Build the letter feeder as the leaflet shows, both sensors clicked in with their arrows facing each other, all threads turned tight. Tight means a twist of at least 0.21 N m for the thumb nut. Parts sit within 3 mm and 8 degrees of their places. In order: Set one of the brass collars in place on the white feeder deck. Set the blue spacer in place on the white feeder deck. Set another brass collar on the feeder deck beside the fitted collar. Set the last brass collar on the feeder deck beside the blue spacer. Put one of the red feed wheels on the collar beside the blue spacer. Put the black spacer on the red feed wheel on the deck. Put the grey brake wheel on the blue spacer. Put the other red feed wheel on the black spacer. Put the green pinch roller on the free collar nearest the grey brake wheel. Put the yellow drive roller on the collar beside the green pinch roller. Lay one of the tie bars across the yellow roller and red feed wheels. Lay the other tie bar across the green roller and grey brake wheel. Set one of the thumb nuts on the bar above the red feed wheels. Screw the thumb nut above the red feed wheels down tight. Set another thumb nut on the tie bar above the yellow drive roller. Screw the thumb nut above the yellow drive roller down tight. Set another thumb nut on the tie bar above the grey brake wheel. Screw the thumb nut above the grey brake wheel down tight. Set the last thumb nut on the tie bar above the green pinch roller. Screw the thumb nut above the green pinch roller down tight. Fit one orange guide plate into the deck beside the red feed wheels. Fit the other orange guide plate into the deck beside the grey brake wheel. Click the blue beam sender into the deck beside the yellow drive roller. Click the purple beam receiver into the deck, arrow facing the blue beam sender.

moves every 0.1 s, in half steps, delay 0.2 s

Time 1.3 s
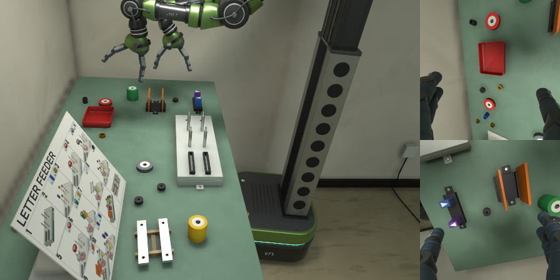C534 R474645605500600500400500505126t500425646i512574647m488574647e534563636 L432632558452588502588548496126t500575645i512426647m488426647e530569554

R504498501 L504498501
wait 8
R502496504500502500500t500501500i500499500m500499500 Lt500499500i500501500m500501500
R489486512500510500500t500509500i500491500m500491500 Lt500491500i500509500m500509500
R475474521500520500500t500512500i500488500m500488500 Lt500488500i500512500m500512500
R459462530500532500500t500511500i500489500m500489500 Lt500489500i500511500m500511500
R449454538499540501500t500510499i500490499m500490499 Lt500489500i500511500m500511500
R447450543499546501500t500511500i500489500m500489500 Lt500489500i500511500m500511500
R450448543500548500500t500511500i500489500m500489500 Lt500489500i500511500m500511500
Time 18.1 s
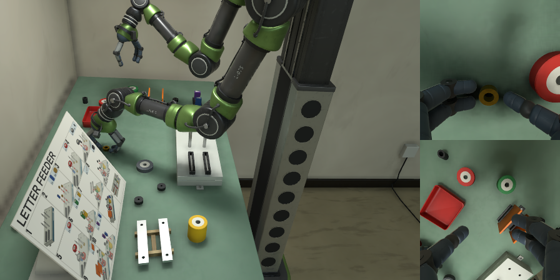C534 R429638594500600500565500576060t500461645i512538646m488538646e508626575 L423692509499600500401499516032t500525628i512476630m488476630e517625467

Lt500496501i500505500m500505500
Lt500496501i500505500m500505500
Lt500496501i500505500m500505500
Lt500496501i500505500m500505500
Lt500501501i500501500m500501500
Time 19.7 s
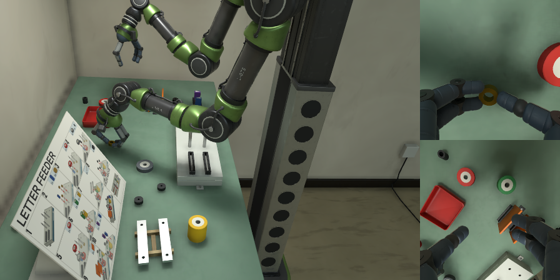C534 R429638594500600500565500576060t500461645i512538646m488538646e508626575 L432684512499600500402500520015t500516628i512484631m488484631e526628464

L615438535500512497500
L616440536500514497500
L618442537499514499500
L621448537500514497500
L621450537498514496500
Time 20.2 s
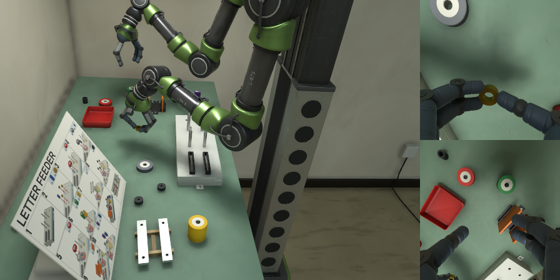C534 R429638594500600500565500576060t500461645i512538646m488538646e508626575 L454672519499600500404499528015t500516628i512484631m488485631e537630459

L621456537498514493500
L622458538498514493500
L624462540497514492500t500495498i500507496
L625466541497514492500
L624468540497514492500
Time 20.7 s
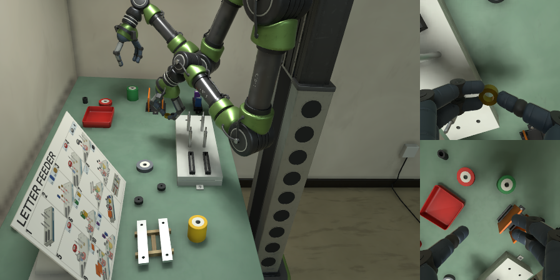C534 R429638594500600500565500576060t500461645i512538646m488538646e508626575 L482661528502600499408502539015t500516628i512485631m488485631e544630453

L622470538497514492500
L603482532498512493500
L573502524500508494500
L542516514
L520514505500502497500
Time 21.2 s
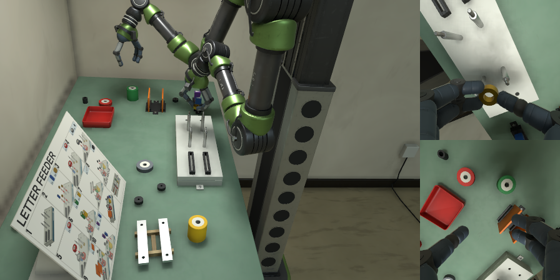C534 R429638594500600500565500576060t500461645i512538646m488538646e508626575 L507655536506600496413507548015t500516628i512485631m488485631e544630454

hold
hold
hold
L501512501
L502524504499500499500
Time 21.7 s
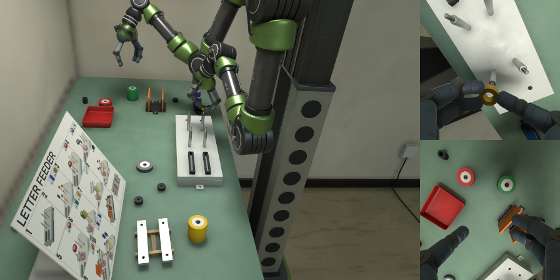C534 R429638594500600500565500576060t500461645i512538646m488538646e508626575 L510657537507600496413509549015t500516628i512485631m488485631e544630453

L500536503
L501542501
L501548499
L503558497
L503570497
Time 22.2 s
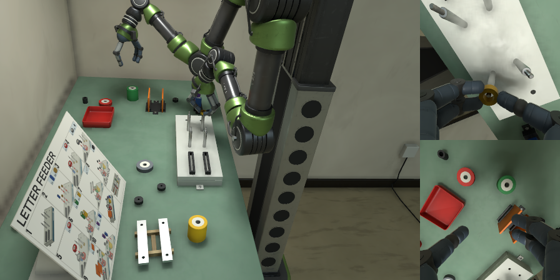C534 R429638594500600500565500576060t500461645i512538646m488538646e508626575 L510665538508600495413510549015t500516628i512485631m488485631e544630452

L503580497
L501574499
L503558500t500495499m500507496
L501534499
hold
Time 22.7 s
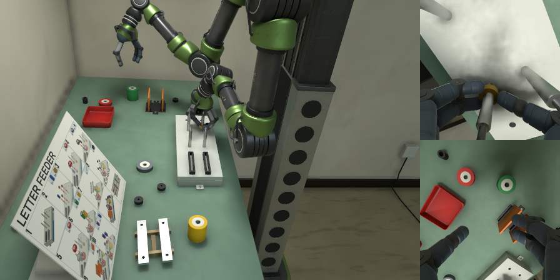C534 R429638594500600500565500576060t500461645i512538646m488538646e508626575 L510679538508600495413510549015t500516628i512485631m488485631e545630450

hold
hold
Rt500504500i500496500m500496500 Lt500496499i500505497m500505497
Rt500505500i500495500m500495500 L503498497t500499500i500502499m500502499
Lt500501500i500499500m500499500
Rt500505500i500495500m500495500 L501492499t500502500i500498500m500498500
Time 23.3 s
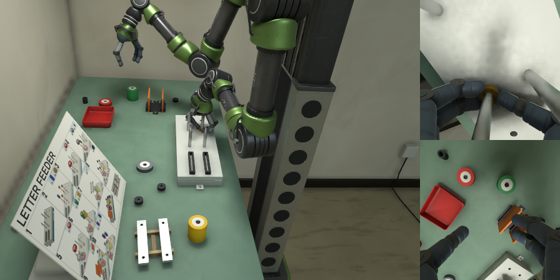C534 R429638594500600500565500576059t500462645i512538646m488538646e508626575 L510682538508600495413509549015t500517628i512485631m488485630e545630449

Rt500505500i500495500m500495500 L501466499500494500500t500503500i500496500m500496500
Ri500495500m500495500 L501434499501488501500t500504500i500495500m500496500
Rt500508498i500494499m500494499 L501400496502480504500t500506500i500493500m500493500
R501500493t500501500i500498500m500498500 L495382487502476504500t500505501i500495500m500495500
R494506471500496500500t500508498i500494499m500494499 L480384463500472506500
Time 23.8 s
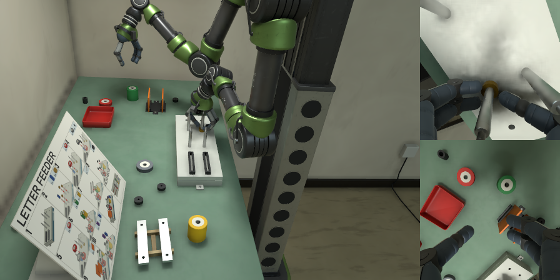C534 R429638594500600500565500576043t500470645i512530647m488530647e508626575 L510675538508600496411509545023t500521629i512480631m488481631e545630450

R487514440500492500500t500497501i500501500m500501500 L465400435499468504500
R479522408500486500500 L446432408499468504500
R472530385500484500500i500503501m500503501 L437460391502470504500
R469534371500482500500 L430480381500472506500
R469536368500480500500 L429488379500474506500
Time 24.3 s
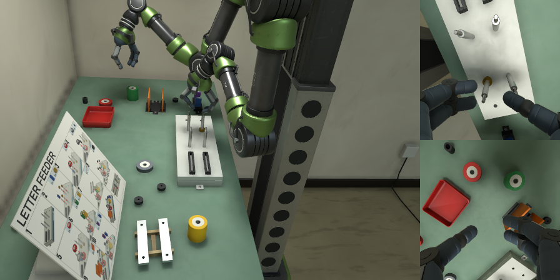C534 R427640586500600500562500578038t500472645i512527646m488527646e509626573 L504655529505600498404506527031t500525629i512476631m488476631e545630450

R470538370500480500500 L428492380499474504500
R469540371499480501500 L428494380499474504500
R467540373499482501500 L428494380500474506500
R467542373499482501500 L428494380500474506500
R469544374499482501500 L427494379499470504500
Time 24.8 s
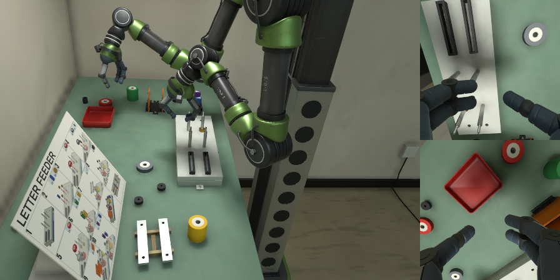C534 R419649555501600501549499587042t500470645i512529647m488529647e506626565 L487651501503600500400503506031t500525629i512476631m488476631e556628440

R470546373499482501500 L427494379499468504500
R469546374499482501500 L427494379497464503500
R469548374499482501500 L427492382497464503500
R468550375499482501500 L427492382497462503500
R469552377499482501500 L425492380499462501500
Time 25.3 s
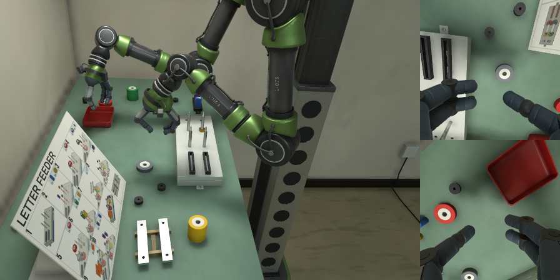C534 R412659528501600501537499593042t500470645i512529647m488529647e500624557 L471650476501600501402501482031t500525629i512476631m488476631e560629447

R469552377499482501500 L427494379497462500500
R469552377499482501500 L427494379497462500500
R471552381497482500500 L428492383497464500500
R472550388497484500500 L433492390499466501500
R478540412499488501500 L445494412499472501500
